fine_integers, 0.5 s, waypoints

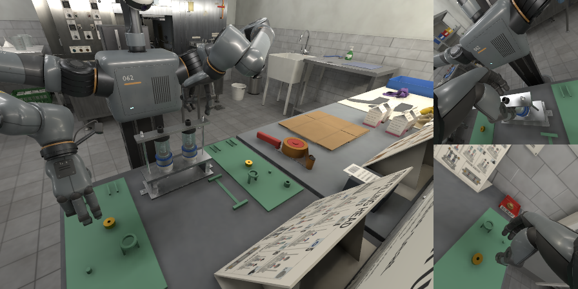R 467 -274 130, 1 0 -100, 100 0 1, 42, tips 17 18 124, 26 76 125, 6 76 125, -13 40 67. L 370 85 277, -1 0 -100, 90 44 0, 44, tips 17 -17 124, 26 -77 124, 6 -77 125, -13 -40 66. Base. Camera 891 -210 527, -68 49 -55, 56 83 4
46725,-27405,12992,22103,22209,91,4170,1661,1765,12368,2615,7567,12470,560,7602,12461,-1308,4001,6694,36961,8524,27723,-16613,-26602,38,4361,1673,-1672,12382,2625,-7662,12447,560,-7703,12498,-1314,-4047,6616,0,0,0

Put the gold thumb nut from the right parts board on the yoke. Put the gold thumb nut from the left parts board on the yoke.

46650,-27472,12871,22355,21970,89,4149,1672,1751,12367,2607,7581,12469,560,7566,12478,-1309,4001,6718,40394,16687,27027,-7789,-30405,1,4371,1670,-1683,12383,2623,-7668,12444,560,-7709,12494,-1331,-4046,6627,-4,1,-2
